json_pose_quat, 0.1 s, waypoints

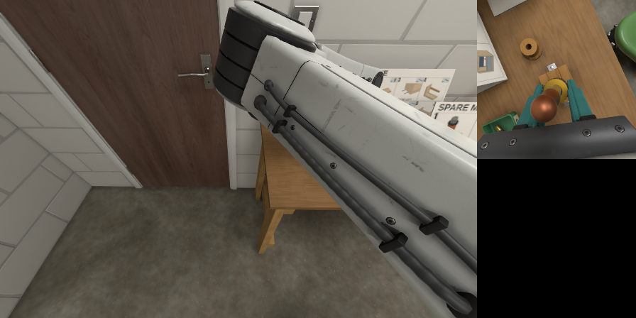R 755 -316 135, -26 -31 -91, -77 64 0, 35. Base. Head -25 50. Camera 512 163 553, 58 -27 -77, -42 -91 0
{"arm": {"position": [0.755, -0.316, 0.135], "rotation": [0.188, 0.416, -0.885, 0.087], "gripper": 0.035}, "base": [0.000, 0.000, 0.000], "head": [-0.429, 0.874]}

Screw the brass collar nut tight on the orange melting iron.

{"arm": {"position": [0.757, -0.320, 0.133], "rotation": [0.205, 0.000, -0.979, 0.001], "gripper": 0.020}, "head": [-0.431, 0.874]}
